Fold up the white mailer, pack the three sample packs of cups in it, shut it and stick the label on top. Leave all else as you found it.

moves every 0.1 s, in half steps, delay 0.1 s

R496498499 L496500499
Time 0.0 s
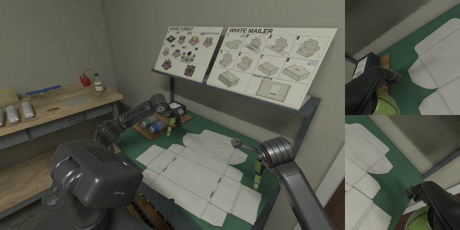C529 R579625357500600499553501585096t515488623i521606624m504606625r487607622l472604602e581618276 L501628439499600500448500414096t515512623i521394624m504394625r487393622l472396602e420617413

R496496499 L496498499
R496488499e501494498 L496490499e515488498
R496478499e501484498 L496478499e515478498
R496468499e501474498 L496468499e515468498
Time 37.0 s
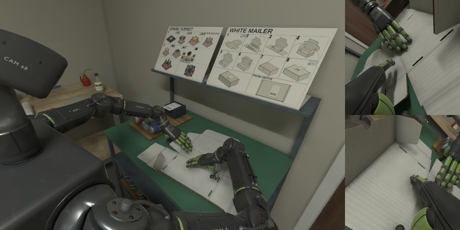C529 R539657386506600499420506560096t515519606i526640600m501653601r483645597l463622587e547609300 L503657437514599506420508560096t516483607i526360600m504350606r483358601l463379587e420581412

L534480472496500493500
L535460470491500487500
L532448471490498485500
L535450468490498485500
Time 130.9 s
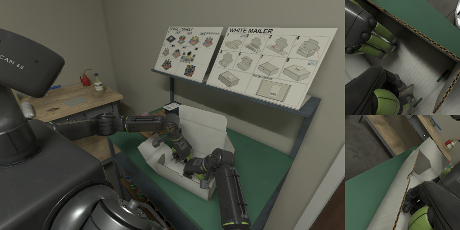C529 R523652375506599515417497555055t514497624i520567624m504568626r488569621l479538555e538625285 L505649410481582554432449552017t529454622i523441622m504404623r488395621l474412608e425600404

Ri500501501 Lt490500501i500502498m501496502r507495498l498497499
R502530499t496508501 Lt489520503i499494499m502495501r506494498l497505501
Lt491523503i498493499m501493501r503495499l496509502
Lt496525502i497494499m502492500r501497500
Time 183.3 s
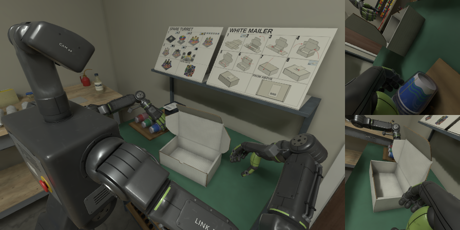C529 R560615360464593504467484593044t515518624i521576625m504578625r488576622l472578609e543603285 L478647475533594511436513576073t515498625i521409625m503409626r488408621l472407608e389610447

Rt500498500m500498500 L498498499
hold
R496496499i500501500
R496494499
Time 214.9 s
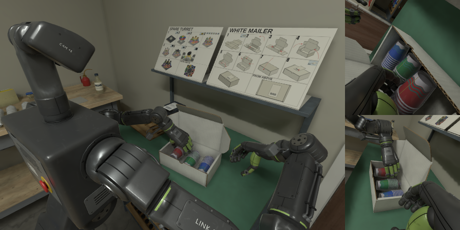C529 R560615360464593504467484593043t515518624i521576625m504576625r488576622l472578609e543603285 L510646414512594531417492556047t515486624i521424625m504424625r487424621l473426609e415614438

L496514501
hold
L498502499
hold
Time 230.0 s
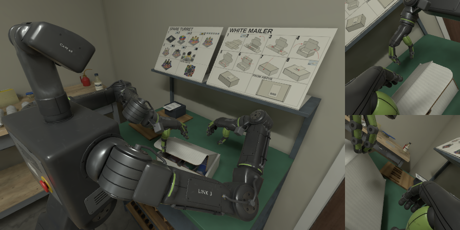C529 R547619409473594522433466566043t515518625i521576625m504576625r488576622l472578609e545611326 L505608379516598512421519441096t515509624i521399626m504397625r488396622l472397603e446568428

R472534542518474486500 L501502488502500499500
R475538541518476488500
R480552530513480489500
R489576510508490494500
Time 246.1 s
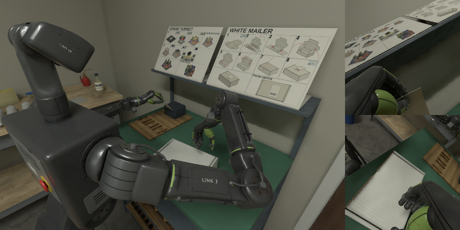C529 R534617390516597480420524555043t515518625i521576626m504576625r488576622l472578609e551598323 L482614496581550531453586482000t515458623i522447625m504448626r488452620l473450609e367620439

L526486395500496500500
L525488397
L525492399500496500500
L523492398500494500500
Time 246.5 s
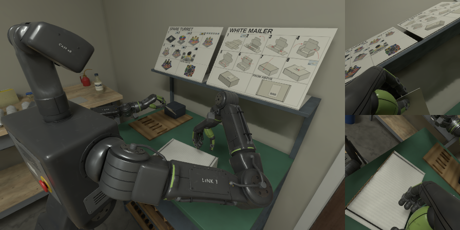C529 R535617389516597481420524555043t515518625i521576626m504576625r488576622l472578609e551598323 L488612473580550533454586481000t515458623i522447625m504448626r488452620l473450609e363609444

L523490398
L525490399500496500500e538508506
L527490399500496500500e549516503
L527494399500496500500e559528497
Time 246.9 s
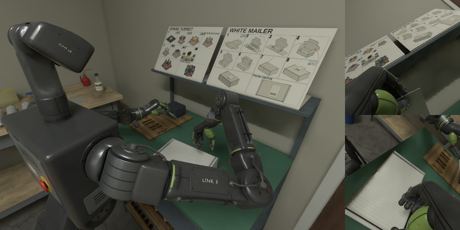C529 R535617389516597481420524555043t515518625i521576626m504576625r488576622l472578609e551598323 L493610452578550537454586479000t515458623i522447625m504448626r488452620l473450609e371611445

L529500400500496500500t501488496e569538489
L530500400500496500500e577542481
L530500400500494500500e582544472
L530500402500494500500e584544464
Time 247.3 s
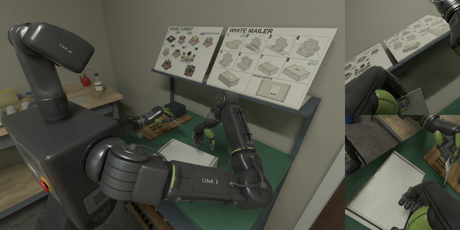C529 R535617389516597481420524555043t515518625i521576626m504576625r488576622l472578609e551598323 L500610430577550539455586477000t515458624i522447625m504448626r488452620l473450609e387620441

L528500402500494500500e586542457
L528500402e586540448
L530500402500496500500e586538440
L530498402500494500500e584532431
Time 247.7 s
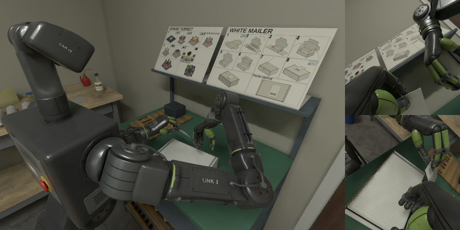C529 R535618389516597481420524555043t515518625i521576626m504576625r488576622l472578609e551598323 L507611409575551542456586476000t515458624i522447625m504448626r488452620l473450609e406629430

L527498406e576524431
L515498442501498498500e545514456
L503500482e514504487
L496498501
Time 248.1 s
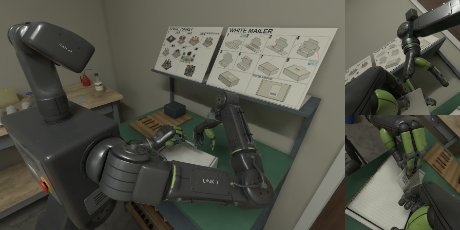C529 R535618389516597481420524555043t515518625i521576626m504576625r488576622l472578609e551598323 L512611393574550545457587475000t515458624i522447625m504448626r488452620l473450609e416632420

hold
hold
hold
L497516497
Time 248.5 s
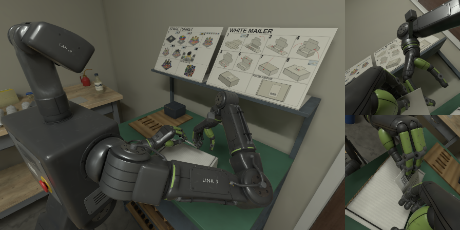C529 R535617389516597481420524555043t515518625i521576626m504576625r488576622l472578609e551598323 L512611393574550544457587475000t515458624i522447625m504448626r488452620l473450609e416632420

L494534498
L494542498
L493540496m501507496
L490544491e485510494
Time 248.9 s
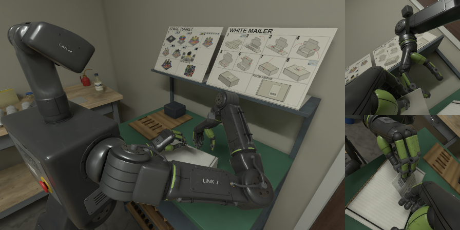C529 R535617389516597481420524555043t515518625i521576626m504576625r488576622l472578609e551598323 L511618393574550544457587475000t515458624i522447625m504448626r488452620l473450609e412635419

R493500502 L486546484e486512492
R476512512e501494504 L484540481e487514488
R457524522e499496512 L486532482e489512487
R450528526 L490516489
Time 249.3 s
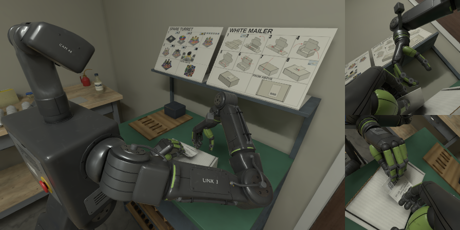C529 R532619391516597480420524555043t515518625i521576626m504576625r488576622l472578609e551598324 L509628390575550544457587475000t516458624i522447625m504449626r488452620l473450609e409638417

R452532526 L495504497
R466534518
R481536508
R491536502
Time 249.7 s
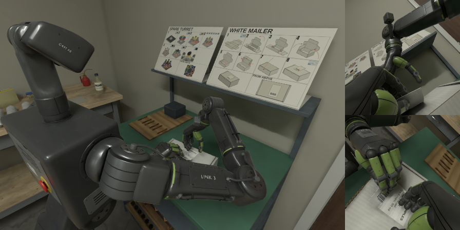C529 R524627396516597480420524555043t515518625i521576626m504576625r488576622l472578609e549602327 L508630389574550544457587475000t516458624i522447625m504449626r488452620l473450609e409638416

R492536500
R494522500
L496496499498500499500t499487495m500504498
Ri500506501
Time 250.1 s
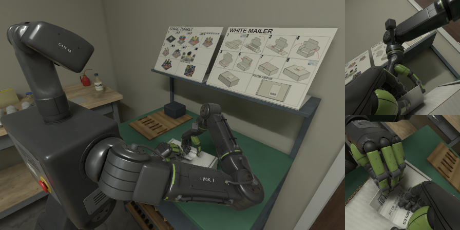C529 R522632397515597481420523555039t515518625i521571624m504574625r488576622l472578609e548604327 L508630389574550544457587475000t516459624i522446625m504450625r488452620l473450609e409638416

Ri500508501m500503501 L498496499
Ri500509501 Lt499490496i499507497m500503498
Ri500510502m500504501 Lt500497499i500503499m500501499
Ri501511502m500504501 Lt500501500i500499500m500499500r500499500l500499500
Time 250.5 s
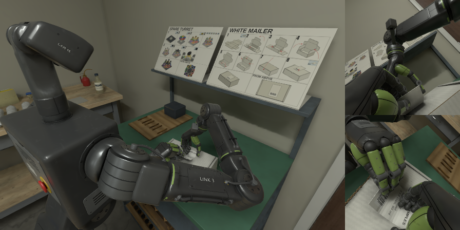C529 R522632397515597482420523555040t515518625i521571624m504574625r488576622l472578609e548604327 L508630389574551544457586474000t516459624i521446625m504450625r488452620l473450609e409638416

Ri501512502m500504501 Lt500503500i500497500m500497500r500496500l500496500
Rm500504502 Lt500504500i500494500m500494501r500494500l500495500
Ri500513501m499504502 Lt500506499i500493500m500490500r500489501l499488500
Ri500513501m499504502 Lt500505499i500496500r500491501l500491500
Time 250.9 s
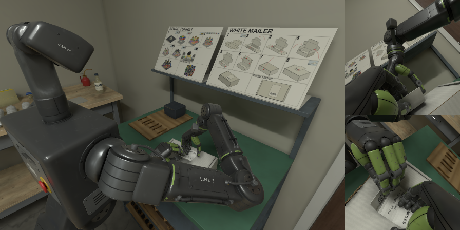C529 R523632397515597482420523555041t515518625i521572625m504575624r488576622l472578609e548604326 L508630389574550544457586474006t516465625i522442625m504446625r488448620l473446609e409638416

Ri500513501 Lt499504499r500493501l500492500
Ri500513501m499505502
Lt498499500
Ri500511500
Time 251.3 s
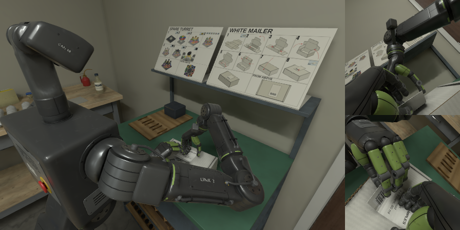C529 R523632397515597482420523555043t515518625i521576625m504575625r488576622l472578609e548604326 L508630389574550544457586474018t515472624i522439625m504439625r488439621l473436609e409638416

Lt499495499
Rm500505502 Lt499495499
Ri501510501 L494496498t499494499i499500501
L485494486t499494499
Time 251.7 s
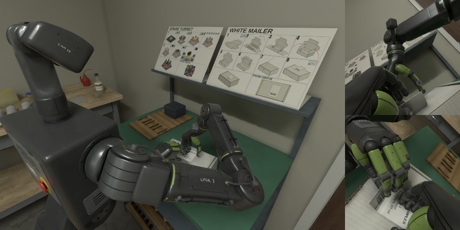C529 R523632397515597482420523555044t515518625i521577625m504575625r488576622l472578609e548604326 L508630389574550544457586474017t515471625i522439625m504439625r488439621l473436609e409638416

Ri501509501m500506503 L474490472502500501500
L466482458t500492498
Ri499506500 L462478447t502490498e505514474
Ri498504500 L471480459t504488497
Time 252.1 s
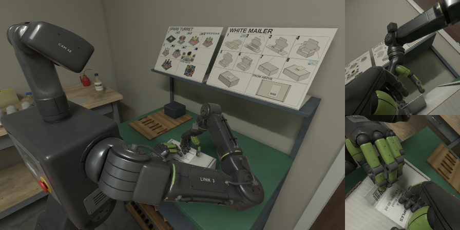C529 R522631397514597482419522555046t515518625i523581626m505576626r488576622l472578609e548604327 L504629384574550545456586475020t511475625i521439626m504439625r488439621l473436609e408640413

Ri498502500 Lt505487497
Ri497502501m499505501 L493490488t505487497
Ri497500501m499504501 Lt505490498
L498498501500500500500t504493499
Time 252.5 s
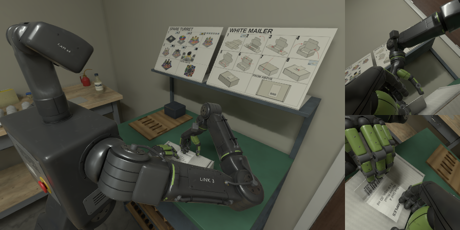C529 R522631397514597482419521555046t515518625i523581626m504577626r488576622l472578609e548604326 L502628381574550545457587475017t512472625i521439626m504439625r488439621l473436609e408641412

Ri497499500 Lt503497500
Ri498498500m500504501 L501504504t500502501
Ri498497500
Ri499497500m500503501 Lt499504500i500497500m500497501r500497500l500497500
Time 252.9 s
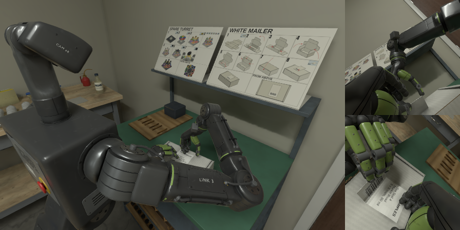C529 R522631397514597483419522555046t515518625i520580626m504577626r488576622l472578609e548604326 L501627381574550545457587475012t515466625i521439626m504439625r488439621l473436609e408641412

Ri499496500 Lt500513500i500488500m500488501r500488500l500490500
Lm500488500r500490500l500490500
Ri499495500m500503501 Lt500509500r500492500l500492500
Ri500495499m500503500
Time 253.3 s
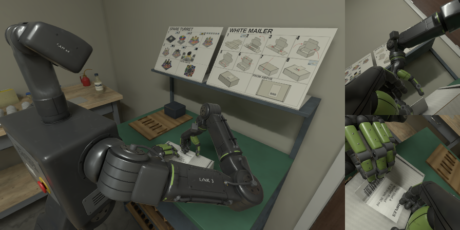C529 R522631397514597483419522555045t515518625i520579626m504576626r488576622l472578609e548604326 L501628381574550545457587475034t515478625i521428626m504428625r488429621l473427609e408641412

Ri500495499
hold
hold
Rm499503502
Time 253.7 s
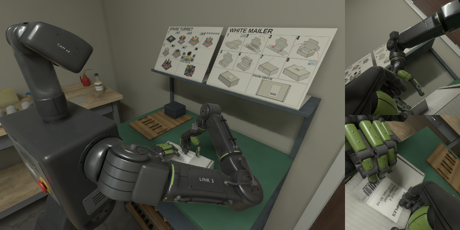C529 R522632397515597482419522555043t515518625i520574625m504577624r488576622l472578609e548604326 L501628381574550545457587475038t515480625i521427626m504427625r488427622l473425609e408641412

Rm499502503
Ri501500501
hold
Ri501501500
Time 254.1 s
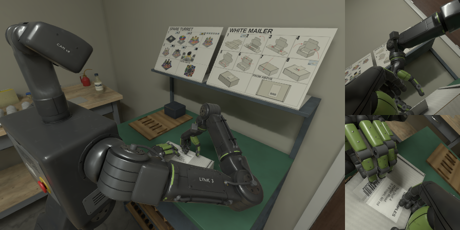C529 R522632397515597483419522555042t515518625i521573625m504576624r488576622l472578609e548604327 L501628381574550545457587475038t515480625i521427626m504427625r488427622l473425609e408641412

Ri501502500
Rm499502503
Ri500502500
Ri500502500 L501500502498502499500
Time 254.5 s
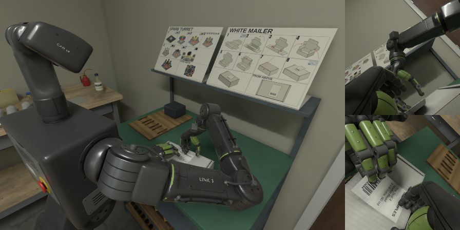C529 R522631397515597483419522555043t515518625i521575625m504576625r488576622l472578609e548604327 L501628381574550545457587475038t515480625i521427626m504427625r488427622l473425609e408641412

Ri500502500
Rm499503503
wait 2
L498498499
Ri499500500 L492498498
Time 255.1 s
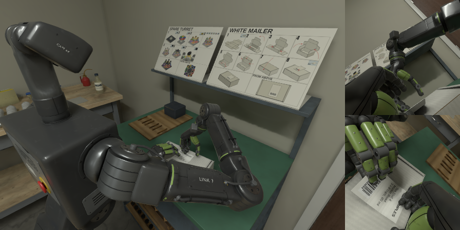C529 R522631397515597483419522555043t515518625i521576625m504576625r488576622l472578609e548604327 L502628381575550544457587475038t515480625i521427626m504427625r488427622l473425609e408641412

L489496495
L487496494
L487496494
Ri501500500 L488496497
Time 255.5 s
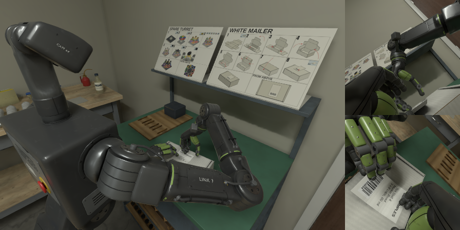C529 R522631397515597483419522555043t515518625i520576625m504576625r488576622l472578609e548604327 L499627380575550544457586475038t515480625i521427626m504427625r488427622l473425609e406641412

L490498499
L490498499
L488498499
Rm499504503 L487500501
